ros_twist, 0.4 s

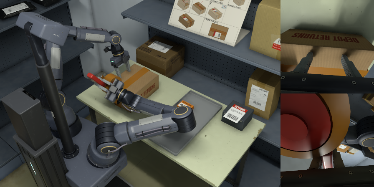R 260 62 238, -24 92 31, -83 -3 -56, 22. L 500 123 118, 0 -22 -98, 100 3 0, 70. Base. Camera -490 -941 1218, 54 52 -66, 66 -75 -5

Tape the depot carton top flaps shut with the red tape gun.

right_twist: {linear: {x: -0.057, y: -0.049, z: 0.000}, angular: {x: -0.01, y: -0.11, z: 0.00}}
right_gripper: {position: 0.000}
left_twist: {linear: {x: 0.001, y: 0.001, z: -0.001}, angular: {x: 0.00, y: 0.00, z: 0.00}}
left_gripper: {position: 0.070}
cmd_vel: {linear: {x: 0.000, y: 0.000}, angular: {z: 0.000}}
